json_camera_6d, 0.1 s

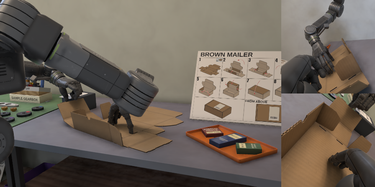R -77 129 1292, 2 97 26, -70 -17 69, 96, tips 16 -12 122, 21 106 124, 4 106 125, -13 107 122, -28 104 102. L -281 43 1431, 39 91 -15, -60 37 71, 29, tips 16 -17 107, 16 -77 107, 6 -43 74, -10 -40 66, -22 -39 60. Base. Camera 427, -4 -97 -22
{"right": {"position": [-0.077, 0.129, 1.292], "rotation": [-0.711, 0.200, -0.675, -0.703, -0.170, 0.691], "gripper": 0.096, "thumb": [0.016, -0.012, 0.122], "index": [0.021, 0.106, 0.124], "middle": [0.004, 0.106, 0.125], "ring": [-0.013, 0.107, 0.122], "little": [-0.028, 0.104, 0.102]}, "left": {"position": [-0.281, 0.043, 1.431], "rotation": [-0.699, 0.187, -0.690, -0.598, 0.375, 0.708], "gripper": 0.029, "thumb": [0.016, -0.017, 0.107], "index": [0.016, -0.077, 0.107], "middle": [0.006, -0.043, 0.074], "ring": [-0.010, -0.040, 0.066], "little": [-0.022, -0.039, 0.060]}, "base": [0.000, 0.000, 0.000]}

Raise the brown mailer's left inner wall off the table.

{"right": {"position": [-0.077, 0.139, 1.290], "rotation": [-0.713, 0.188, -0.675, -0.701, -0.152, 0.697], "gripper": 0.087, "thumb": [0.019, -0.008, 0.123], "index": [0.021, 0.106, 0.124], "middle": [0.005, 0.098, 0.127], "ring": [-0.013, 0.107, 0.122], "little": [-0.028, 0.104, 0.102]}, "left": {"position": [-0.253, 0.007, 1.393], "rotation": [-0.699, 0.187, -0.690, -0.602, 0.368, 0.709], "gripper": 0.028, "thumb": [0.016, -0.016, 0.106], "index": [0.016, -0.077, 0.107], "middle": [0.006, -0.043, 0.075], "ring": [-0.010, -0.040, 0.066], "little": [-0.022, -0.039, 0.060]}, "base": [0.000, 0.000, 0.000]}
